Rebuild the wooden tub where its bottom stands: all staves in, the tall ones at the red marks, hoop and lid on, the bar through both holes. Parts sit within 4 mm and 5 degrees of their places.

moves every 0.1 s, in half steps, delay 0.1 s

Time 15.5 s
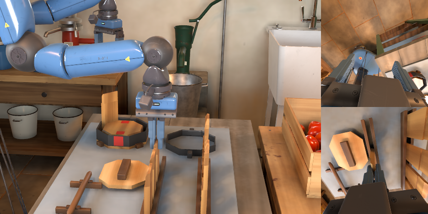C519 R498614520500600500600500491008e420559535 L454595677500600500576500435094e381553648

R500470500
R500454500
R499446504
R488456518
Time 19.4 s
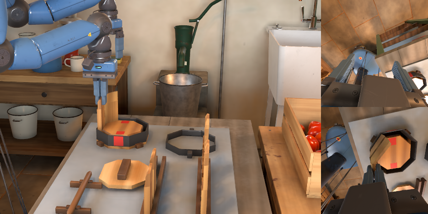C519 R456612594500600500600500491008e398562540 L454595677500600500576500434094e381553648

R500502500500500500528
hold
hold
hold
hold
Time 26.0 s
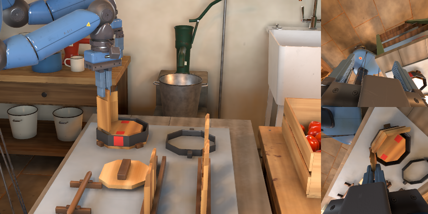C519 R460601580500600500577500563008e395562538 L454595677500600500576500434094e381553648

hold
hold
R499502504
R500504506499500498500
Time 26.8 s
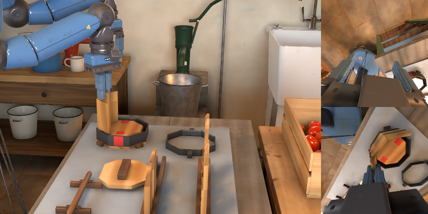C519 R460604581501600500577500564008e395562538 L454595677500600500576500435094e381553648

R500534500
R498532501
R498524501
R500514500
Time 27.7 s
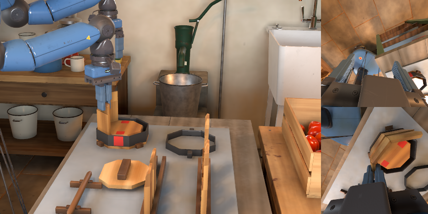C519 R460612581500600500577500564008e394562537 L454595677500600500576500434094e381553648

hold
hold
hold
R501498498
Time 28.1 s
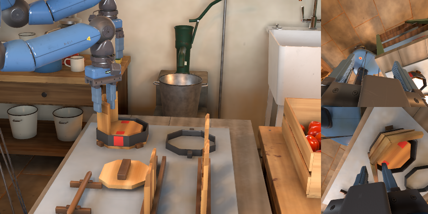C519 R460613581500600500577500564036e394562537 L454595677500600500576500435094e381553648

R511496487500504500500
R523496471500508500500
R540494443500514500500
R551492417500522500500
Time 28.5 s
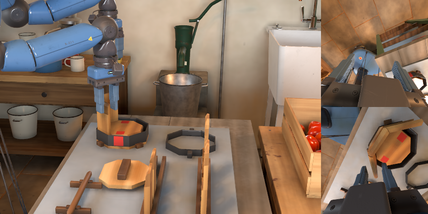C519 R463612577500600500580500561036e394562537 L454595677500600500576500435094e381553648

R556488399500528500500
R555488387500530500500
R549488382498532501500
R547488380498534499500
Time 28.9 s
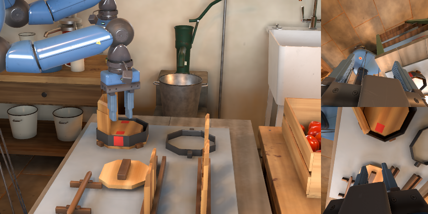C519 R475610554500600501591500543036e397562539 L454595677500600500576500435094e381553648

R549488380498534499500
R549488380498534501500
R547488380498534501500
R547488382498534499500
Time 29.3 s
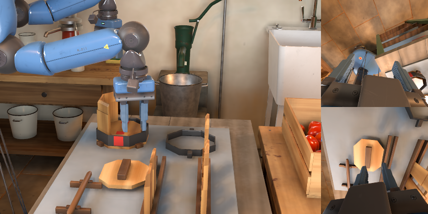C519 R485607528500600501598500518036e406562539 L454595677500600500576500435094e381553648

R547488387498532499500
R541488395498530501500
R531490420500522500500
R519494451500514500500
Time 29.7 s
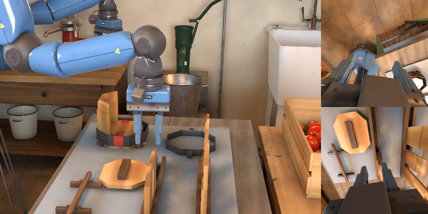C519 R495605504500600500600500495036e419559532 L454595677500600500576500434094e381553648

R509496479
R503498495498502499500
hold
hold
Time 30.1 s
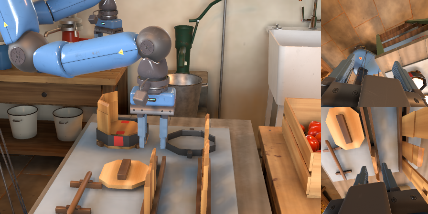C519 R496605500500600500600500490036e423558529 L454595677500600500576500434094e381553648

R500510500
R502524499
R501536498
R500540500500498500464
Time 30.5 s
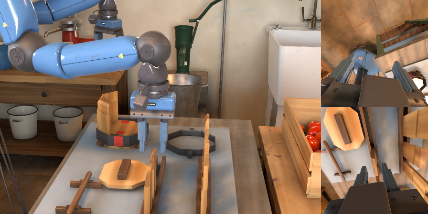C519 R497608500500600500600500491036e423558530 L454595677500600500576500434094e381553648

R500530500
R500516500
hold
hold
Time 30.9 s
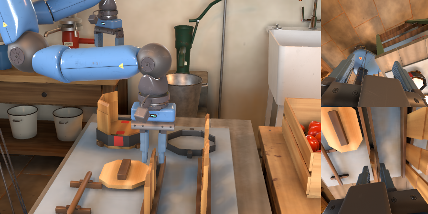C519 R497614500500600500600500491020e423558530 L454595677500600500576500435094e381553648

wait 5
R498498501
hold
hold
hold
R500488500
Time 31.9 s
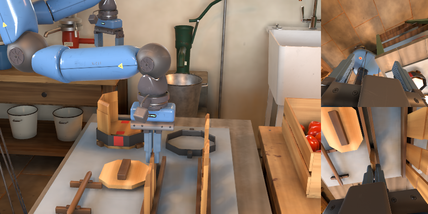C519 R497614500500600500600500491008e422558530 L454595677500600500576500435094e381553648

R500472500
R500456500
R499446504500504500500
R498454521500514500500
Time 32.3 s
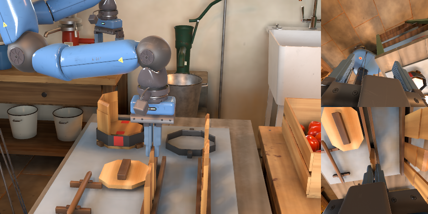C519 R497609500500600500600500491008e423558530 L454595677500600500576500435094e381553648

R494470543500528500500
R490486574500550500500
R487496601500566500500
R486500616500576500500
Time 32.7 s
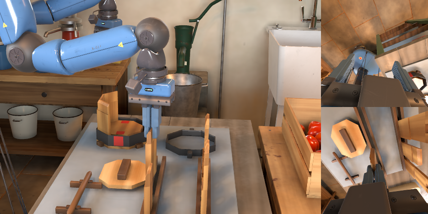C519 R495601509500600499595499469008e420559533 L454595677500600500576500435094e381553648

R483500623502582499500
R484500625502584499500
R485500623502584501500
R485500623502584501500
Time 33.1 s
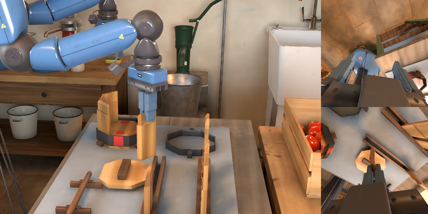C519 R492601536500600499561499421008e414560539 L454595678500600500576500435094e381553648

R486500625502584499500
R486500625502584499500
R486498625502584499500
R486498625502582499500
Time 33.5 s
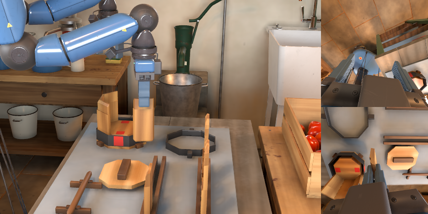C519 R489602563500600499502499400008e414560544 L454595677500600500576500434094e381553648

R486500625502582499500
R486500618502580499500
R487500608502572499500
R492498581502554499500
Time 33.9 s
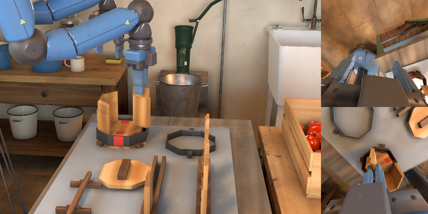C519 R486601590500600499444499417008e418559551 L454595677500600500576500435094e381553648

R496498551502534499500
R498500523500516500500
hold
hold
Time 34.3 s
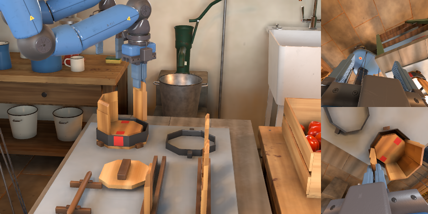C519 R485601602500600499423500436008e421557556 L454596678500600500576500434094e381553648

hold
hold
hold
R500506500502500501500
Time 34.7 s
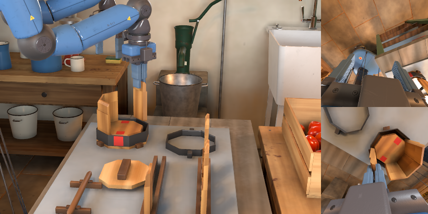C519 R485602602500600499423500436008e421557556 L454595677500600500576500435094e381553648

R499514498
R499524498502500499500
R501532498
R500534500
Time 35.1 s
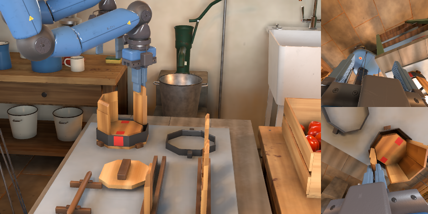C519 R485606602500600501423500436008e420558556 L454595677500600500576500435094e381553648

R500532500
R500522500
R500512500
R500506500
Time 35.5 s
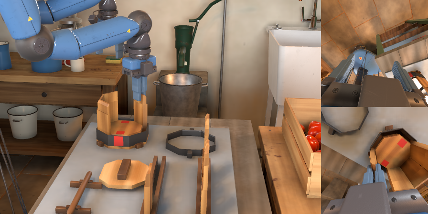C519 R485612602500600501423500436008e420558555 L454595677500600500576500435094e381553648

hold
hold
hold
R500502500500500500528
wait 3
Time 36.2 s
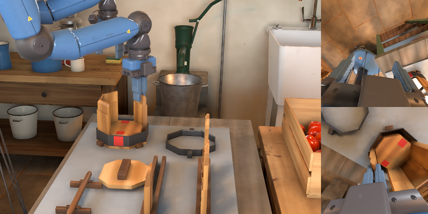C519 R485612602500600501423501436008e420558555 L454595677500600500576500435094e381553648

hold
hold
hold
hold
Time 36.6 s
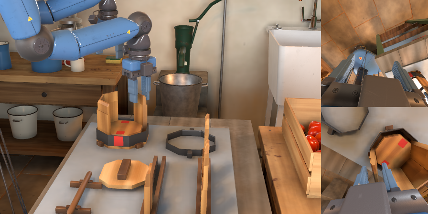C519 R485612602500600501423501436036e419558555 L454595677500600500576500434094e381553648

R501498498
R511498488500496500500
R526496474500490500500
R543496446500478500500
R552494421500464500500
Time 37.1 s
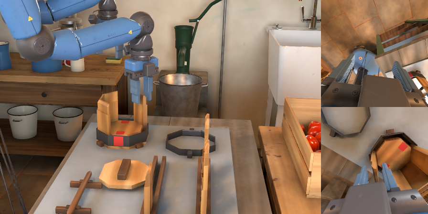C519 R487612599500600501425501433036e421558555 L454595677500600500576500435094e381553648

R550492398500448500500
R542492386500438500500
R532492379498432501500
R527490376498426499500
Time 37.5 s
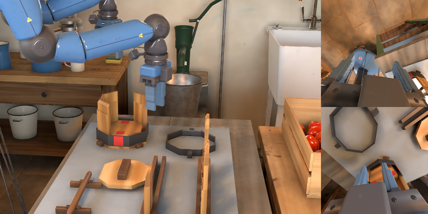C519 R498611578499600501454501411036e424558549 L454595677500600500576500434094e381553648

R524490374499424498500
R524492374498426501500
R524492374498426501500
R524490374498424499500
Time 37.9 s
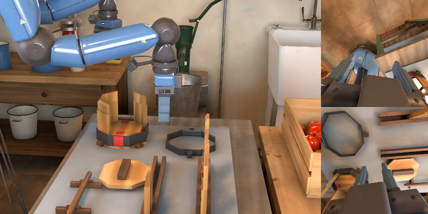C519 R504609551499600501508501400036e425558542 L454595677500600500576500435094e381553648

R526490374498424499500
R529492375498424501500
R536490379500420500500
R545490387499416498500
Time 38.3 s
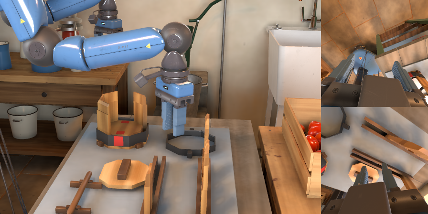C519 R509607523499600500561501420036e431555535 L454595677500600500576500435094e381553648

R557490401499416498500
R564492417498418499500
R557492444498436499500
R539494468498458501500
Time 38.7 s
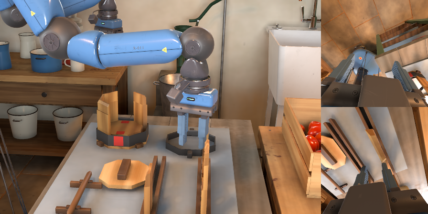C519 R521605501500600500596500471036e445547525 L454595677500600500576500435094e381553648

R519496488500478500500
hold
hold
hold
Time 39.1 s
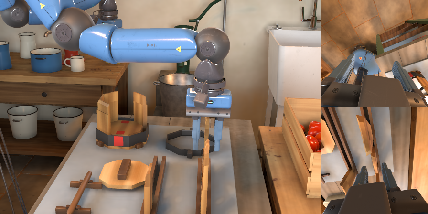C519 R526605497500600500600500491036e451543522 L454595677500600500576500434094e381553648

hold
hold
hold
R500500500
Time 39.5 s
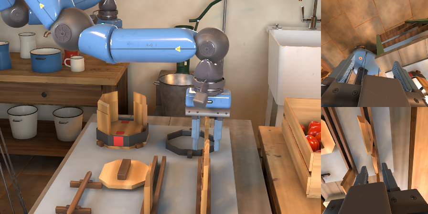C519 R526605497500600500600500490036e450543522 L454595677500600500576500434094e381553648

R500500500
R500500500
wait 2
R500512500
R500524500
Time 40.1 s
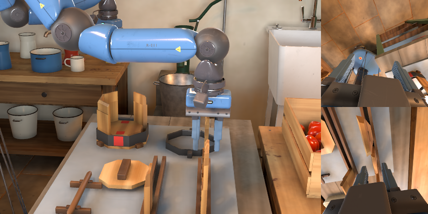C519 R526605497500600500600500490036e451543522 L454595677500600500576500435094e381553648

R500536500498500499500
R500540500498498499464
R500530500
R499514498
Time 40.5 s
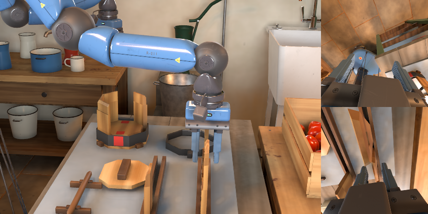C519 R526613497500600499600500491035e451543522 L454595677500600500576500435094e381553648

hold
R498502501
R500500500
hold
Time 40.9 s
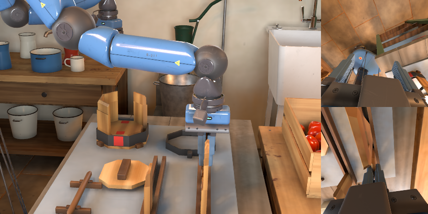C519 R526614497500600499600500491008e451542522 L454595677500600500576500434094e381553648

hold
R500488500
R500474500
R498456501
R497444503500504500500
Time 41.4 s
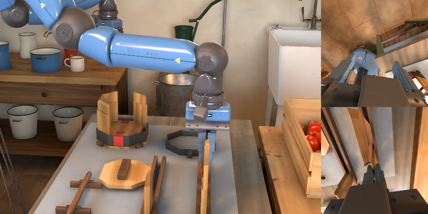C519 R526612497500600499600500491008e451543522 L454595677500600500576500435094e381553648

R485452513502518499500
R470470527502536499500
R452488549500560500500
R441496569501580502500
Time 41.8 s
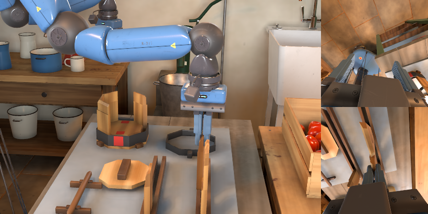C519 R523602500501600500597499477008e446546524 L454595677500600500576500435094e381553648

R444500587501592502500
R455500596501598502500
R463500602500598500500
R469500602502598499500
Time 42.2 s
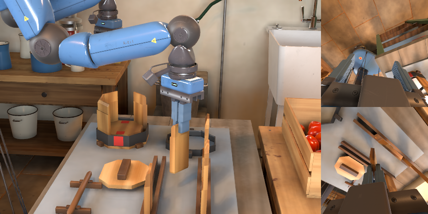C519 R512601518500600499562499422008e434554533 L454595677500600500576500435094e381553648

R469502602502598499500
R469500602502596499500
R468500601502594499500
R470500598502594501500
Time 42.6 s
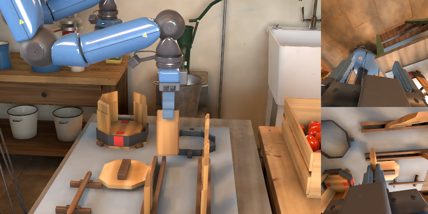C519 R505602541500600499494499400008e426557540 L454595677500600500576500435094e381553648

R469500596502592501500
R469500596500592500500
R469500596500592500500
R469498596502592499500
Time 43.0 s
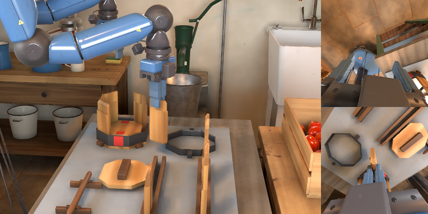C519 R498602562500600499431499427008e422559545 L454595677500600500576500435094e381553648

R468498592502590499500
R471500587500584500500
R475500574500570500500
R485498548502548499500
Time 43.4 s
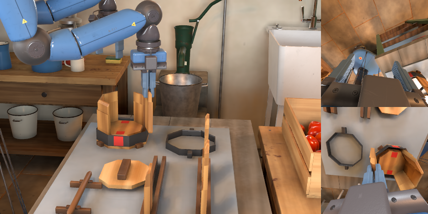C519 R491602582500600499401500486008e420558550 L454595677500600500576500434094e381553648

R493498525502526499500
hold
R500500500500502500500
hold
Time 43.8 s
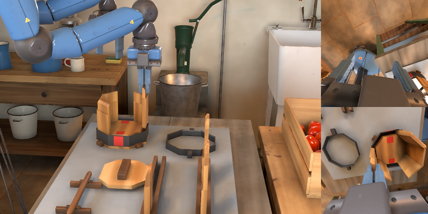C519 R489602589500600500400500509008e420558552 L454595678500600500576500435094e381553648

hold
R498498501
hold
R497500503502500499500
R493500506504500499500
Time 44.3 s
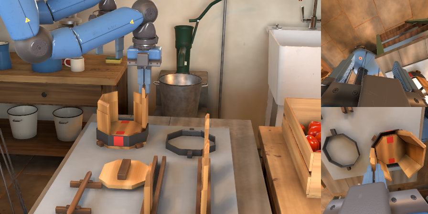C519 R489602590500600500400500509008e420558552 L454595677500600500576500435094e381553648

R495504504
R498510501
R500520500
R500528500
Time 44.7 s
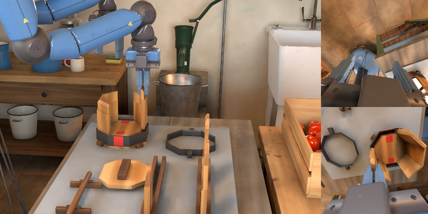C519 R488603590500600501400500509008e419559551 L454595677500600500576500435094e381553648

R500534500
R500534500
R498526501
R498516501
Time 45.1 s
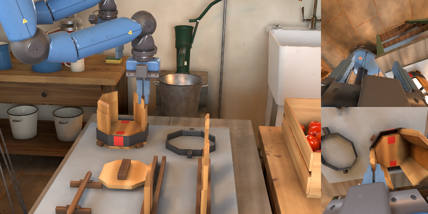C519 R488611590500600501400500509008e418559551 L454595677500600500576500435094e381553648

hold
R500502500
hold
hold
R499502498502500499528
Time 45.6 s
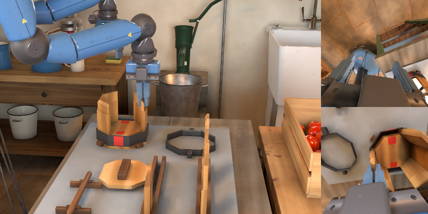C519 R488612590501600501400501509008e418559551 L454595677500600500576500435094e381553648

hold
R500502500
hold
hold
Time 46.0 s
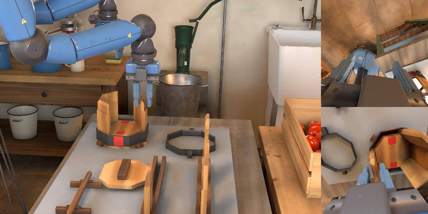C519 R488612590501600502400501509033e418559551 L454595677500600500576500435094e381553648

hold
R498498494
R496498480
R497496461
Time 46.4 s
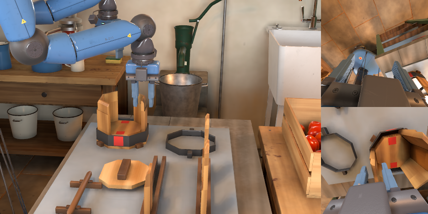C519 R488612589501600502400501509036e418559551 L454595677500600500576500435094e381553648

R497494430498500501500
R498494405498498501500
R502494389
R504492382
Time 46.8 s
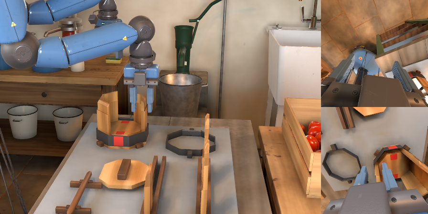C519 R488611573501600501400501508036e413560546 L454595677500600500576500434094e381553648

R507490379
R509492379
R509492379
R509492379
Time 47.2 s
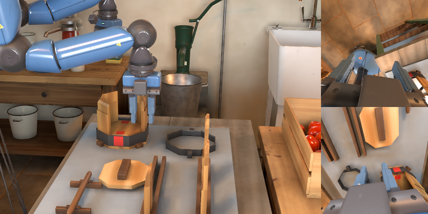C519 R489609546501600502400501508036e410561541 L454595677500600500576500435094e381553648

R511490378
R511490378496502501500
R513490380
R513492378
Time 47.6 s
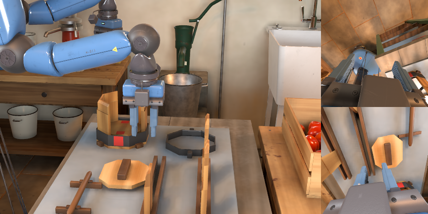C519 R491607520500600501400500509036e413561537 L454595677500600500576500435094e381553648

R511492378
R512490382
R512490388
R509492402
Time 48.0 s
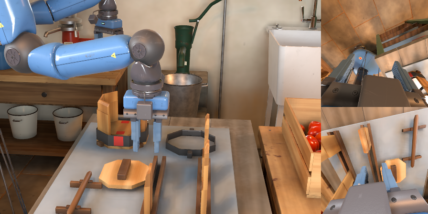C519 R493606494500600501400500509036e421558529 L454595677500600500576500435094e381553648

R507494429
R504494457
hold
hold
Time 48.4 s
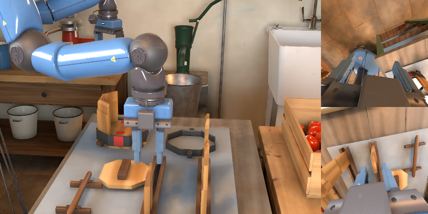C519 R495605480500600501400500509036e427555522 L454595677500600500576500434094e381553648

hold
R500500500
R499504498
R499514498
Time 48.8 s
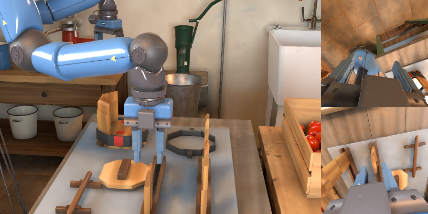C519 R495605481500600500400500509036e427555522 L454595677500600500576500435094e381553648

R499528498
R502538499498502501500
R500540500498502501464
R500528500
